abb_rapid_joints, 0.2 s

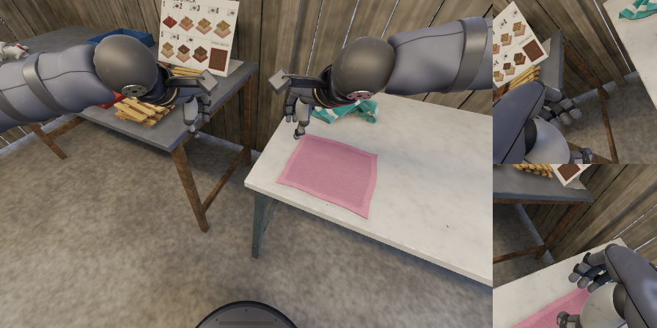R joints 132 40 -121 122 73 -57 82, 514 -113 182, 9 5 -100, 99 12 9, 40, tips 15 20 125, 21 75 125, 4 75 125, -13 75 122, -28 76 109. L joints 98 46 -82 121 65 -78 65, 518 107 183, 8 -5 -100, -97 22 -9, 40, tips 15 -19 124, 21 -74 125, 4 -75 125, -13 -75 122, -28 -77 109. Torso joints 556. Base. Head 0 49. Camera 129 0 485, 66 0 -75, 0 -100 0
T_ROB_R: MoveAbsJ [132.4,39.7,-121.5,121.9,73.0,-57.4,81.9], vmax, fine, tool0;
T_ROB_R: g_MoveTo 40.0;
T_ROB_R: Set_thumb [14.8,19.7,124.7];
T_ROB_R: Set_index [20.8,74.8,125.2];
T_ROB_R: Set_middle [3.8,74.7,125.4];
T_ROB_R: Set_ring [-12.8,75.2,121.8];
T_ROB_R: Set_little [-27.9,76.5,109.4];
T_ROB_L: MoveAbsJ [98.2,45.8,-82.0,120.6,65.0,-77.9,64.9], vmax, fine, tool0;
T_ROB_L: g_MoveTo 40.2;
T_ROB_L: Set_thumb [14.8,-19.3,124.2];
T_ROB_L: Set_index [21.0,-74.3,125.1];
T_ROB_L: Set_middle [4.0,-74.7,125.2];
T_ROB_L: Set_ring [-12.8,-75.0,121.5];
T_ROB_L: Set_little [-27.6,-76.9,109.5];
Set_torso [556.5];
Set_base [0.0,0.0,0.0];
Set_head [-0.1,48.7];

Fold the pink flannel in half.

T_ROB_R: MoveAbsJ [132.4,39.7,-121.5,121.9,73.0,-57.5,82.0], vmax, fine, tool0;
T_ROB_R: Set_thumb [14.9,19.6,124.7];
T_ROB_R: Set_index [20.9,75.4,125.4];
T_ROB_R: Set_middle [3.9,75.1,125.8];
T_ROB_R: Set_ring [-12.9,75.3,121.9];
T_ROB_R: Set_little [-27.8,76.5,109.3];
T_ROB_L: MoveAbsJ [98.2,45.9,-82.0,120.7,64.9,-77.9,64.9], vmax, fine, tool0;
T_ROB_L: g_MoveTo 40.0;
T_ROB_L: Set_thumb [14.6,-19.2,124.2];
T_ROB_L: Set_index [21.1,-74.8,125.1];
T_ROB_L: Set_middle [3.9,-74.6,125.2];
T_ROB_L: Set_little [-27.9,-76.5,109.5];
Set_base [0.0,0.0,-6.3];
